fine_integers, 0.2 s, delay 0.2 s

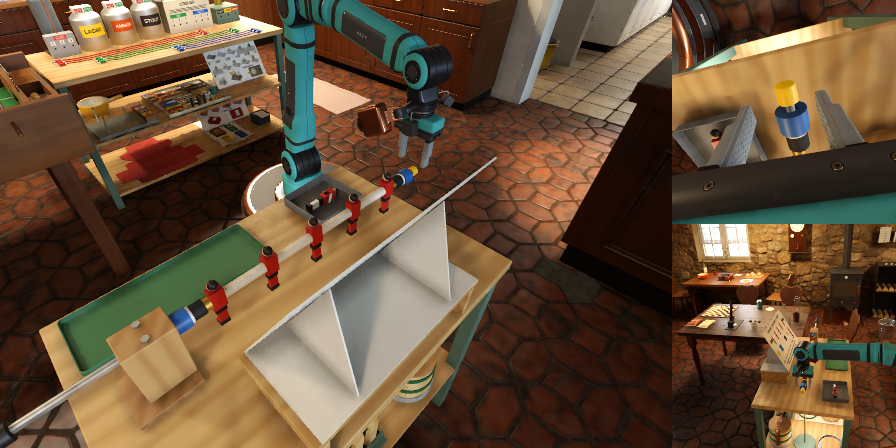R 564 357 168, 0 0 -100, 70 71 0, 60. Base. Camera 1393 177 672, -75 -2 -66, -2 100 0
56438,35694,16810,11889,29055,-19,6015,0,0,0

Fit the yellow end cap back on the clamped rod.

51865,31009,24497,11891,29065,-28,6014,0,-9,2
